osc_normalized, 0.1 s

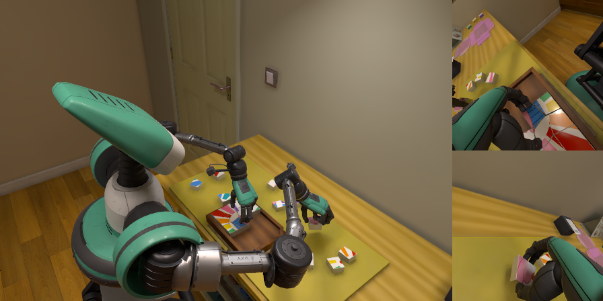R 599 -73 91, 4 -2 -100, 84 -54 5, 40, tips 15 20 124, 24 75 125, 7 76 125, -10 41 61, -22 40 55. L 374 79 93, -7 19 -98, -8 98 20, 56, tips 15 -11 124, 24 -83 126, 6 -83 126, -10 -40 66, -21 -39 60. Base. Camera -35 -703 947, 35 76 -55, 90 -43 -2

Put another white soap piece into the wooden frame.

[-0.067, 0.050, 0.018, 0.002, -0.020, 0.210, 0.47, 0.000, 0.000, 0.000, 0.000, 0.000, 0.000, 0.000, 0.000, 0.000, 0.000, 0.000, 0.000, 0.000, 0.000, 0.000, 0.012, 0.082, 0.005, -0.024, -0.005, -0.200, -0.17, 0.000, 0.000, 0.000, 0.000, 0.000, 0.000, 0.000, 0.000, 0.000, 0.000, 0.000, 0.000, 0.000, 0.000, 0.000, 0.000, 0.000, 0.000]
